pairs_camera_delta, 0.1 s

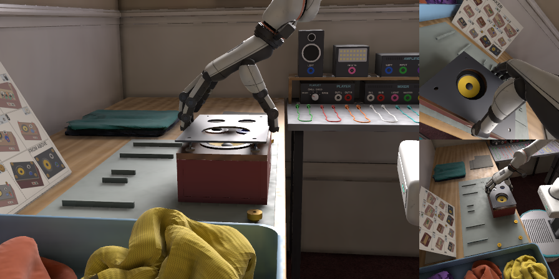R 42 -28 1074, 2 97 26, -99 -2 15, 136, tips 21 -26 169, 30 160 170, 6 160 172, -17 160 168, -39 150 144. Base. Camera 347, -2 -97 -23

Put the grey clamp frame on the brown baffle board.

position x=+1 y=+2 z=+1 rotation rx=+0.2 ry=+0.0 rz=-0.1 thumb thumb_x=-3 thumb_y=+18 thumb_z=+4 index index_x=+0 index_y=-14 index_z=+5 middle middle_x=+1 middle_y=-9 middle_z=+2 ring ring_x=+0 ring_y=-6 ring_z=+2 little little_x=+0 little_y=+2 little_z=-1 | base forward=+0 left=+0 turn_left=+0.0
